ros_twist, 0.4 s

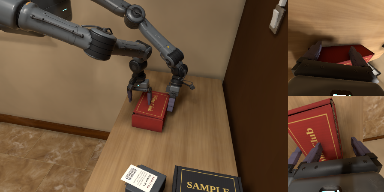R 435 91 93, 7 0 -100, -100 2 -7, 94. L 597 149 43, -6 -41 -91, 0 -91 41, 90. Base. Camera 662 -857 797, -18 80 -57, 97 24 4

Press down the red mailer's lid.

right_twist: {linear: {x: 0.002, y: 0.000, z: 0.000}, angular: {x: 0.00, y: 0.00, z: 0.00}}
right_gripper: {position: 0.094}
left_twist: {linear: {x: 0.016, y: 0.001, z: 0.056}, angular: {x: 0.00, y: 0.00, z: 0.00}}
left_gripper: {position: 0.090}
cmd_vel: {linear: {x: 0.000, y: 0.000}, angular: {z: 0.000}}
